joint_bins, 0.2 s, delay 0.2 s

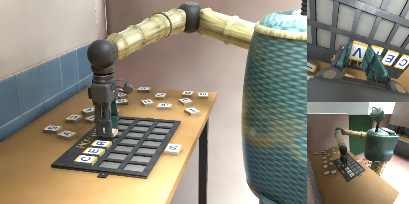R joints 102 5 84 104 100 83 -107, 557 242 45, 0 -1 -100, -41 91 -1, 39. Torso joints 545. Base. Camera -321 1038 508, 62 -72 -31, -76 -65 -3

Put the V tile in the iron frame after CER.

128 128 128 128 128 128 128 75 128 128 128 128
